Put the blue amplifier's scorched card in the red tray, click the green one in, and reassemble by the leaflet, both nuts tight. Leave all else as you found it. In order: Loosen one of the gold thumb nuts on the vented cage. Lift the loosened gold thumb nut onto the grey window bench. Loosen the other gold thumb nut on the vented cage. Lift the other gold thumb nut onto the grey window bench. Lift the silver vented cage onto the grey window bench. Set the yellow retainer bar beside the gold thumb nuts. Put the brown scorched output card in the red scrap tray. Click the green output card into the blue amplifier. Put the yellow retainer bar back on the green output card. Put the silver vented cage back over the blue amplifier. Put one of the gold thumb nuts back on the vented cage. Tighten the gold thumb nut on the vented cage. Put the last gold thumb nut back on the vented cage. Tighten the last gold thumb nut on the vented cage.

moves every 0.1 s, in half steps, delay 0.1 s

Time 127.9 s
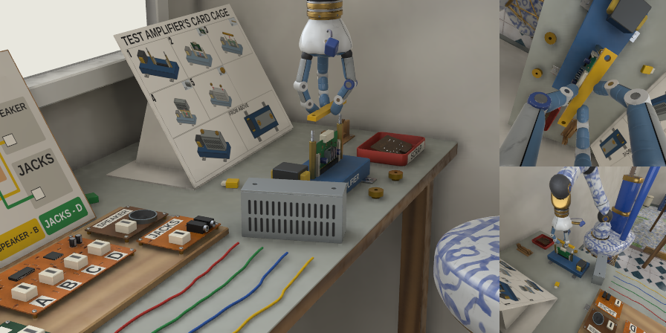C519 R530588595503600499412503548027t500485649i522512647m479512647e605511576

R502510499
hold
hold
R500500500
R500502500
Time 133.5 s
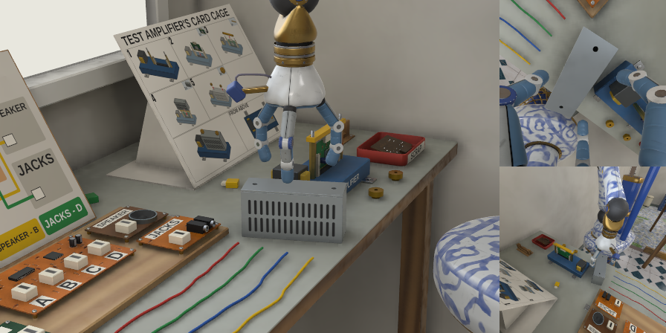C519 R514597545500600500523500597100t500442647i550529647m450529647e590505553

R500544497e483512520
R500540500498498501500
R500532500
R500522500
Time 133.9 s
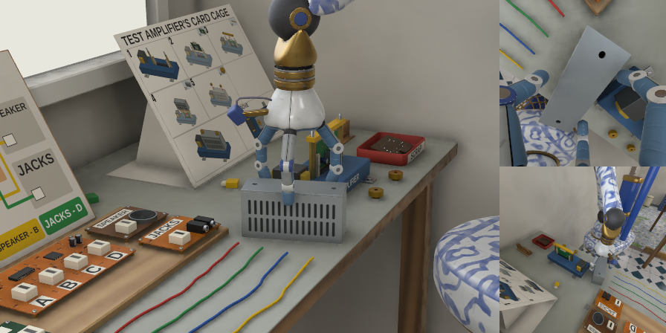C519 R514606544500600500522500598100t500442647i550529647m450529647e586507556

hold
R500502500
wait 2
Rt500513500i492496500m507496500
Rt500512500m508495500
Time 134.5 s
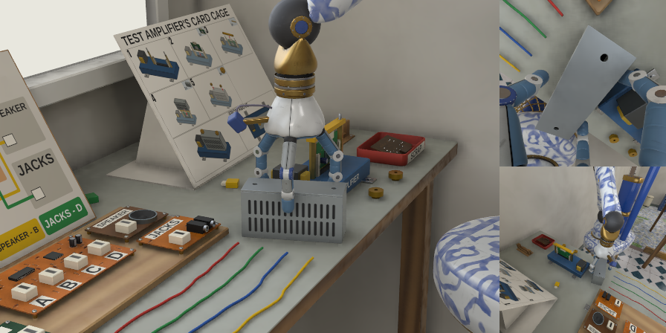C519 R514608544500600500522500598100t500442647i550529647m450529647e585508557

Rt500511500i492496500m508495500
Rt500508501i494496500m507496500
Rt500508501m507496500
Rt500508500i495497500m508495499
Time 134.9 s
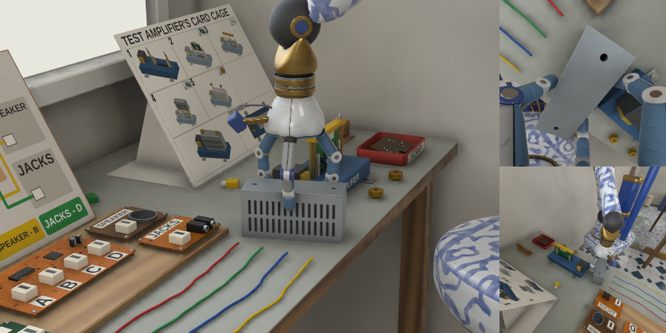C519 R514608544500600500522500598079t500455647i542525647m458525647e585508557

Rt500511499i494495499m507494499
Rt500512498i493494499m506493499
Rt500512498i494492499m504492499
Ri495491499m503491499
Ri496491499
hold
R500498500
R500488500
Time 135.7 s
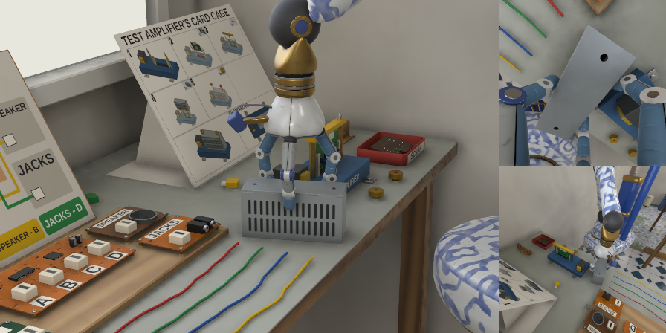C519 R514608544500600499521501598073t500457648i538524647m462524647e585508557

R500472500
R500446500
R501424502
R501406502502494499500
